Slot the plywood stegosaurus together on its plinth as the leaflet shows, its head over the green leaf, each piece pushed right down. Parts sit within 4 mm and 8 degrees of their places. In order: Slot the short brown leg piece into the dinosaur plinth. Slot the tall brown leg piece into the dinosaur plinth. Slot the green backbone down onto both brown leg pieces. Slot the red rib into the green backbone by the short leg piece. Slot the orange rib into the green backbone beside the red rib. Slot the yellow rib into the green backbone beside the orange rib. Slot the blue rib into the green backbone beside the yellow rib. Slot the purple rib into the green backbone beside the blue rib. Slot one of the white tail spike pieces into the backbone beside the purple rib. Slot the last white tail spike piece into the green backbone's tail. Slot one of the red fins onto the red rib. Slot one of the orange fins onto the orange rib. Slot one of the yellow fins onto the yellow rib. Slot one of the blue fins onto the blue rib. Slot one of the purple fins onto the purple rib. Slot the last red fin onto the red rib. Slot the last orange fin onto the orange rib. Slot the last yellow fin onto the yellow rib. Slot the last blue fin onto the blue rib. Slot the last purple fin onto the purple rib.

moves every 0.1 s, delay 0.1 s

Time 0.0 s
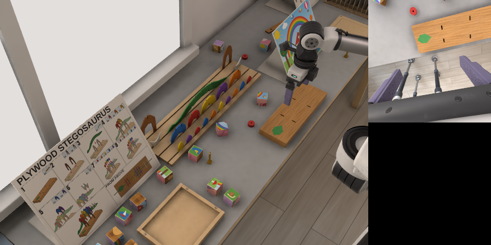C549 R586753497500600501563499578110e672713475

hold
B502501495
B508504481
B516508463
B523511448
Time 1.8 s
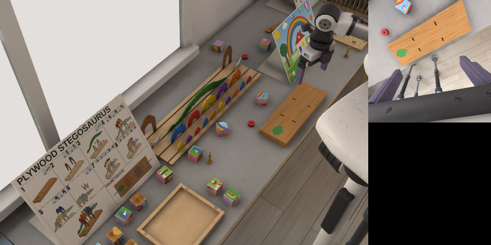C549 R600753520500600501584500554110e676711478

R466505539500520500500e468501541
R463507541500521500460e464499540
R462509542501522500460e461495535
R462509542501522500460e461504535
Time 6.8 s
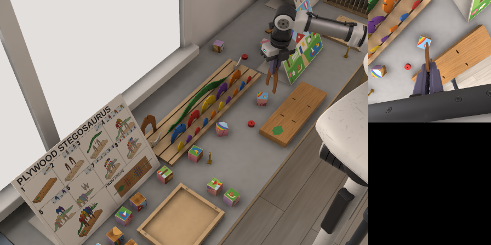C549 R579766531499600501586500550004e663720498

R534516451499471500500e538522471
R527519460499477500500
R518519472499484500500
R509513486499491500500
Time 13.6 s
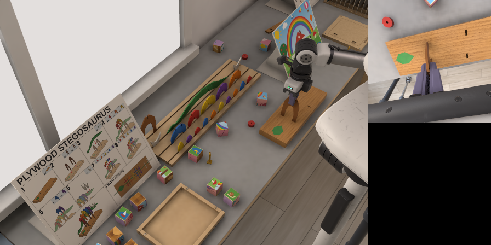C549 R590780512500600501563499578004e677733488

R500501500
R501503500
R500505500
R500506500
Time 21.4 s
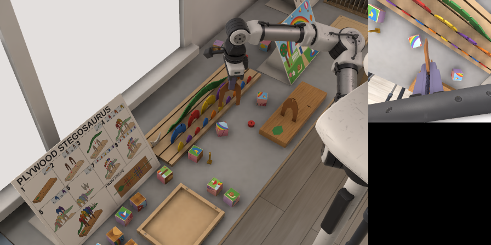C549 R541762515499600501496499600004e630722516

R557503515499518499500e555503481
R557503515500518500500e553506478
R557503516500518500500e551507475
R557504516500518499500e548500470
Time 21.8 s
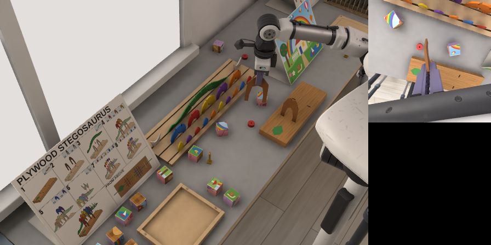C549 R565763522499600500522500597004e653724507

R556504515500518499500e545491464
R556504515500517500500e542493462
R556506515500517500500e538501464
R554515515500517500500e533510468
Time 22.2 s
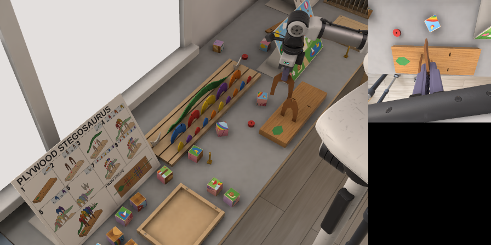C549 R590765528499600500547500588004e671723491

R549523514500515499500e528515472
R537525510500511499500e520514479
R525523507500508499500
R512514503
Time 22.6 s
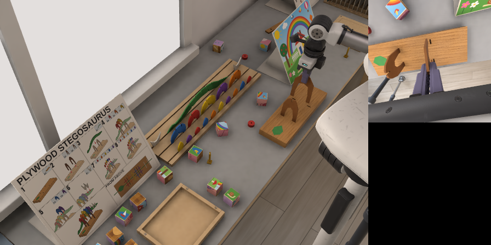C549 R606775533500600500562500579004e681729482

R503505501500501500500
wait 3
R500500500
R500502499
R499504498
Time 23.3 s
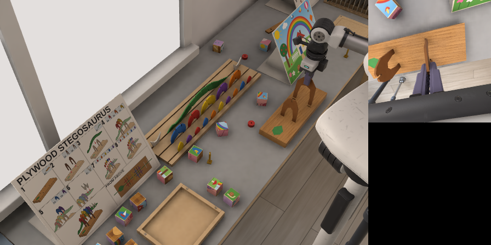C549 R607776533500600500563500578004e681730481

R498505498
R499504499
R499502499
R499501498
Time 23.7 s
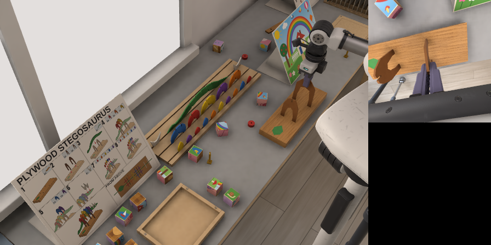C549 R607778532500600500563500578004e681730481

R499501498500501500500
R500501500
R502501501
R500500500
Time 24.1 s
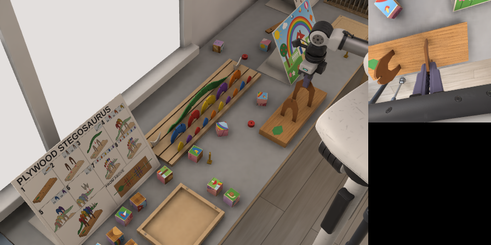C549 R606778532500600501563499577004e681731481

R498500499
hold
R500501500
R501503500
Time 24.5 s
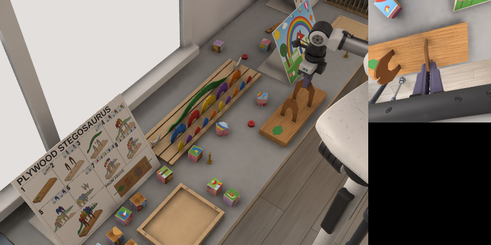C549 R606778532501600501563499578004e681730481

R501505500
R500506500
R500506500
R500504500
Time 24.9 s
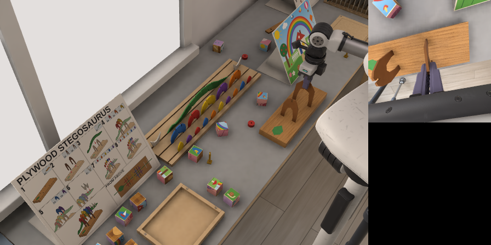C549 R607780532500600501563500577004e681732481

R500502500
hold
hold
R500500500
hold
hold
hold
R500500500500500500514
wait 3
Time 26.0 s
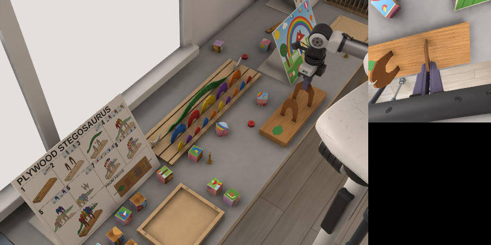C549 R607781532500600501563500577004e681732481

hold
hold
R500496500
R500480500
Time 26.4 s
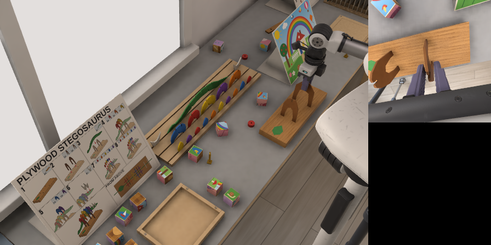C549 R607781532500600501563500577018e681732481

R496465500500498500500
R482463501500492500500e487480512
R467471502500485500500e478483523
R454486502501478501500e471492532
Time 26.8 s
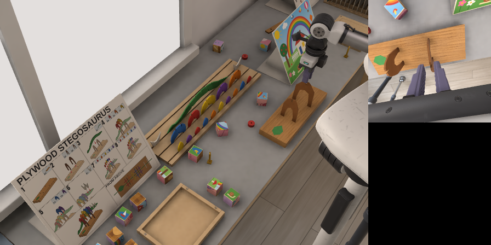C549 R602767532500600501557500582018e676725486

R446499502501474501500e466500537
R443506503500473501500e462503538
R443508503500473501500e459505536
R443508502500474502500e458507533
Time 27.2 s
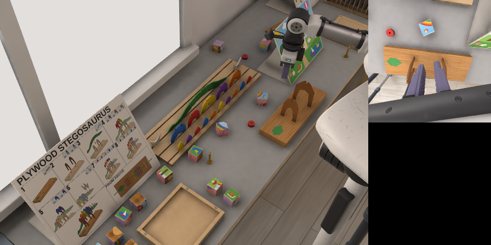C549 R579767533498600501522500597018e660726502

R443508502501474502500e456507530
R444509503501473502500e454506527
R444510502500473501500e452507524
R444510502500474501500e450508521
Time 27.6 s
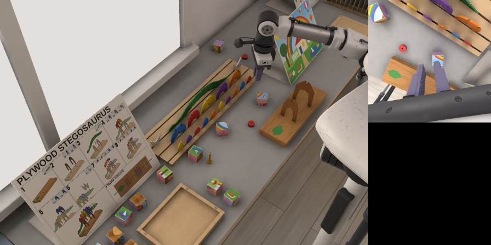C549 R554770534496600500483500599018e640728514

R444510502500474502500e448509518
R444511502500474502500e450509514
R444512502500474501500e446509511
R445514503500474501500e447508507
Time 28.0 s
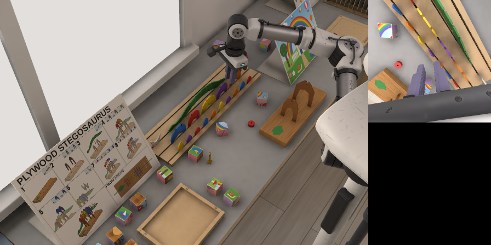C549 R530775535496600497447500585018e617732521

R449515503500476502500
R463519502500482502500
R479521501500490501500
R492514501501496500500
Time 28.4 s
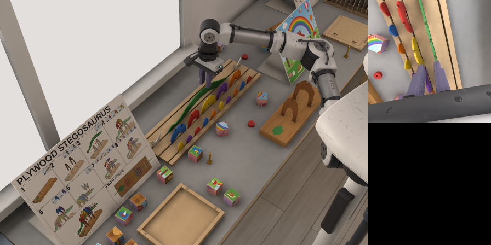C549 R511782536496600495423500564018e602737522

hold
R500499500500500501500
hold
R500504500
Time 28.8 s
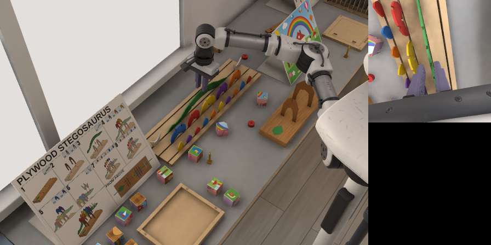C549 R510785536495600495422499562018e601738522

R499517500
R498528500e499513501
R498524500e497509501
R499513499500500499500
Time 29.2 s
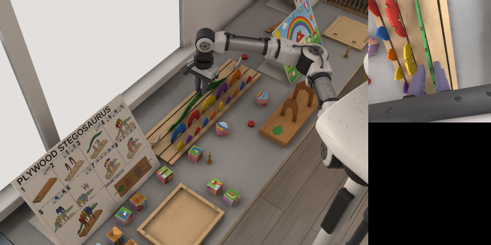C549 R510793536495600495422499563018e601742522

R500504499
hold
R500500501500500500482
hold
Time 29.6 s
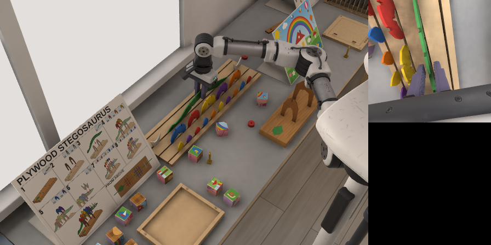C549 R510794536496600495422500563018e601742522

hold
hold
hold
hold
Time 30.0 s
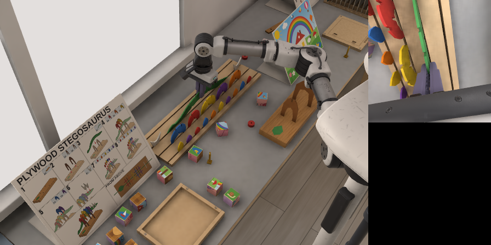C549 R509794536496600495422500563004e601742522

hold
hold
R501489500
R503477501
R512461499e509480499
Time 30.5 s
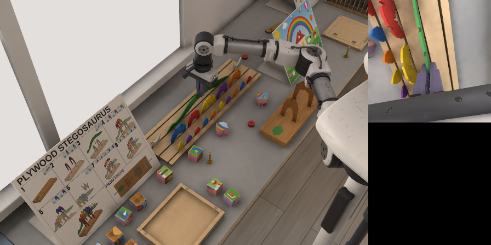C549 R510790536496600495422500563004e601740522

R525453497e522474498
R538456494
R548467492501500499500
R555479491
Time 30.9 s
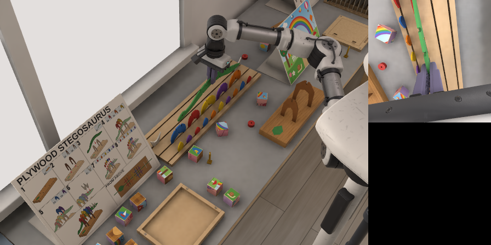C549 R525772534496600497422499563004e615732521

R559487491e556495490
R561492490500500498500e557495486
R562493490501500498500e557485479
R562494490e559484473
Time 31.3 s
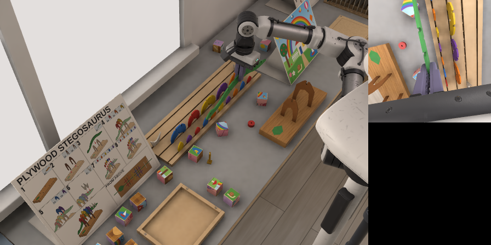C549 R550768530498600498422499563004e639728515

R562494490500500499500e556493471
R562495491500500499500e554496467
R562497491501500499500e553489459
R562498490e550493456
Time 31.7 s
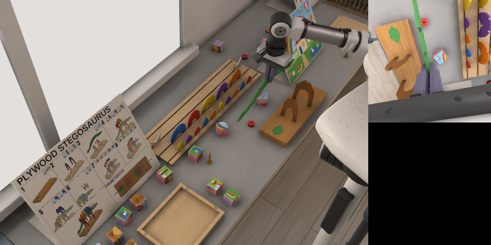C549 R576766526499600500422499562004e663724500

R559500490501500499500e545505458
R547506492e533512467
R533511495e523512476
R517508498500500499500
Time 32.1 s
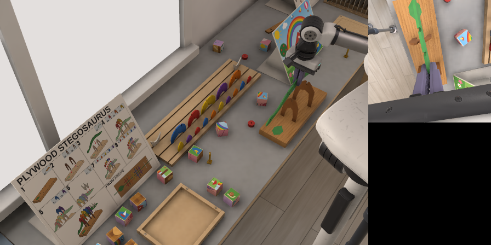C549 R597768522499600501422499563004e678727485

R506503499
hold
hold
hold
R499502500502500498500
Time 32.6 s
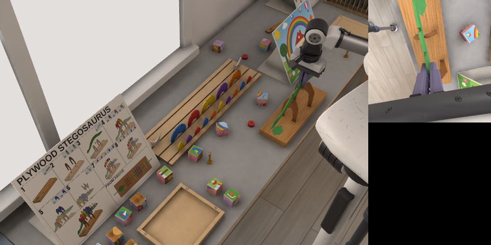C549 R598768522500600501422500562004e679728484

R499504499504500496500
R499505499
R499505499
R500505500
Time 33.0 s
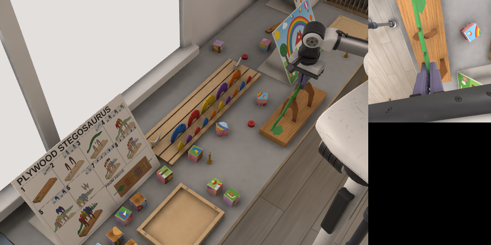C549 R598770521504600504422500562004e678727484

R500506500501500500500
R501506501
R501505501
R501505501
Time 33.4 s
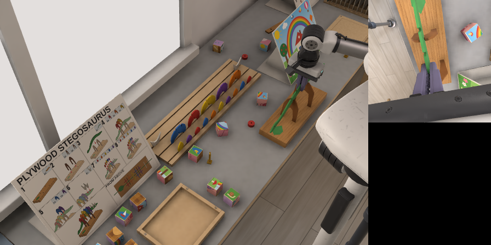C549 R598773522504600505422500562004e679729484

R500504500
R500502500
hold
R501500501
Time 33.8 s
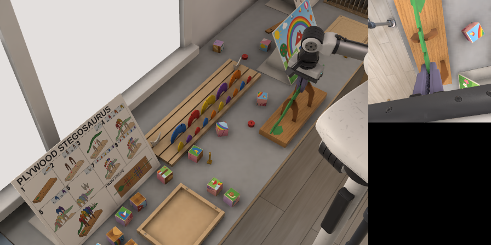C549 R598774522504600505422500562004e679729484

hold
R500500501499500501500
R500501500498500501500
R500502500497500502500
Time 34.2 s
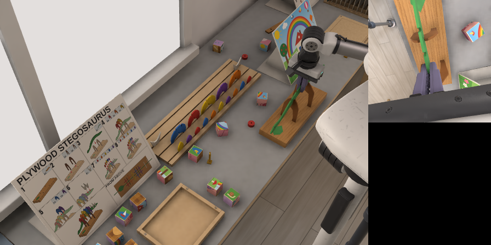C549 R598774522503600504422500563004e679730484

R500503500497500502500
R500503500498500502500
R500504500
R500505499
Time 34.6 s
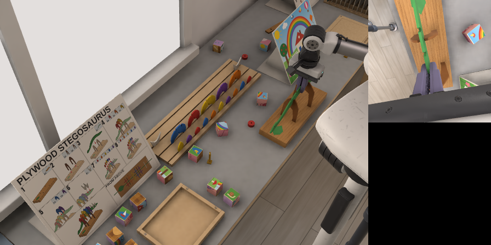C549 R599775522500600501422500562004e680732484

R499505499
hold
hold
hold
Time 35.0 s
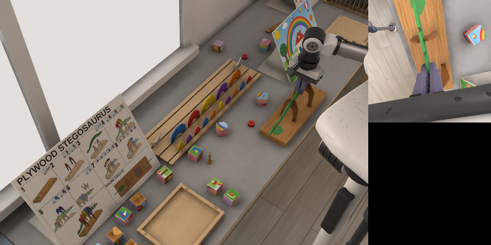C549 R598777522500600501422500563004e680733484

R500501500500500500514
hold
hold
hold
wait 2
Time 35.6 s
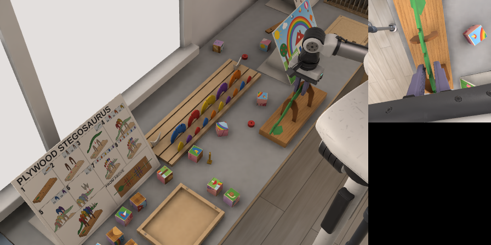C549 R598777522500600501422500563018e680733484

R500492500e499493499
R500475500e498484498
R491466499e491479505
R470470496e478477520
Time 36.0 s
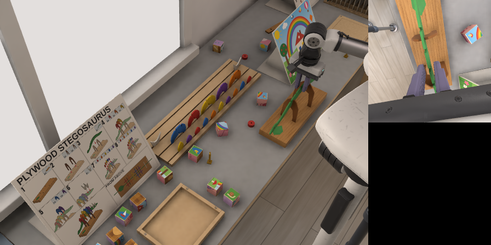C549 R597768522500600501422499563018e678727485

R452483494e467479531
R442497493e459483536
R440507493e454489537
R438511493e451491535
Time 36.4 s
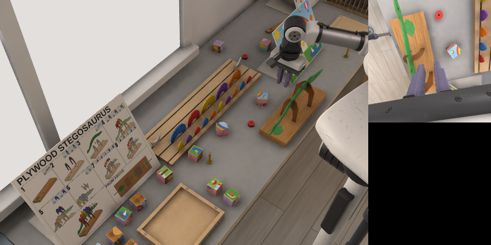C549 R574765519500600501422500562018e661720499

R438512493e448493532
R439513493e445496529
R439514493e443498525
R439514493e442500521
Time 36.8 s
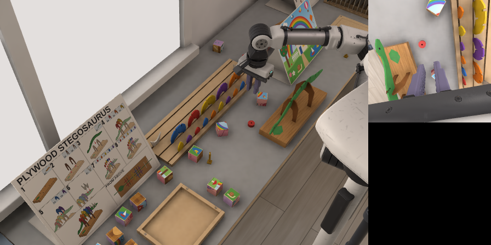C549 R548771516501600501422500562018e638718512

R438515493e441503518
R439515493e440505514
R439517493e440507509
R439518494e440510505
